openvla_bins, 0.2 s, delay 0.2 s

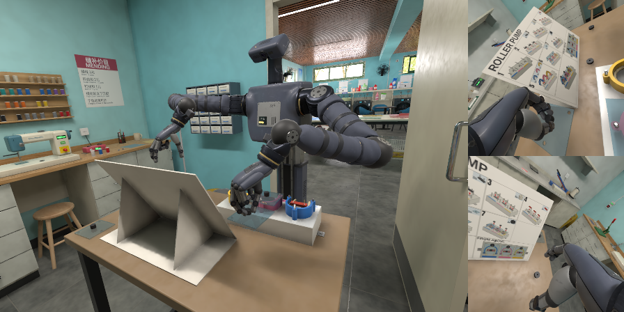R -267 4 877, 6 97 24, -89 17 -43, 88, tips 15 -5 124, 24 98 126, 6 98 125, -10 40 66, -22 39 59. L 37 142 580, 8 97 24, 99 -10 9, 9, tips 15 -33 125, 24 -58 126, 6 -57 125, -10 -42 56, -22 -42 51. Base. Camera 415, -7 -97 -25

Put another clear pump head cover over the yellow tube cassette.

128 128 128 128 128 128 233 128 128 128 128 128 128 128 128 128 128 128 128 128 128 128 126 122 143 131 156 135 0 128 128 128 128 128 128 128 128 128 128 128 128 128 128 128 128 128 128
